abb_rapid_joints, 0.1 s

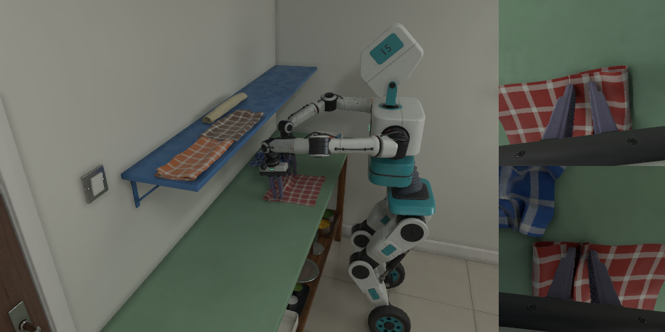R joints 92 11 -107 65 107 -80 -33, 513 -58 17, -15 1 -99, -98 11 15, 20. L joints 96 23 -115 65 110 -80 -59, 539 189 18, -15 2 -99, 98 -10 -15, 21. Torso joints 293. Base. Camera 207 1810 999, 25 -86 -44, -96 -26 -4
T_ROB_R: MoveAbsJ [92.2,10.7,-107.4,64.6,106.7,-80.4,-32.9], vmax, fine, tool0;
T_ROB_R: g_MoveTo 20.3;
T_ROB_L: MoveAbsJ [95.9,23.3,-114.9,65.1,109.6,-79.8,-58.8], vmax, fine, tool0;
T_ROB_L: g_MoveTo 21.2;
Set_torso [293.3];
Set_base [0.0,0.0,0.0];

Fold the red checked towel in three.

T_ROB_R: MoveAbsJ [92.1,10.6,-107.6,64.7,106.1,-79.8,-32.6], vmax, fine, tool0;
T_ROB_R: g_MoveTo 27.4;
T_ROB_L: MoveAbsJ [95.8,23.5,-115.0,65.7,109.1,-78.9,-58.5], vmax, fine, tool0;
T_ROB_L: g_MoveTo 27.2;
Set_base [0.1,0.0,0.0];
